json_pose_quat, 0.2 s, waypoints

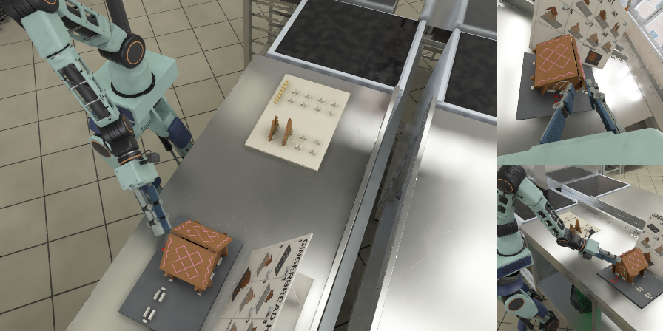R 397 -416 150, 69 -50 -52, 1 -71 70, 28. Base. Camera 804 -742 1092, -24 52 -82, 91 42 0
{"arm": {"position": [0.397, -0.416, 0.150], "rotation": [0.351, 0.860, 0.145, 0.342], "gripper": 0.028}, "base": [0.000, 0.000, 0.000]}

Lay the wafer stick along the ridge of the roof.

{"arm": {"position": [0.398, -0.386, 0.156], "rotation": [0.311, 0.859, 0.174, 0.366]}}
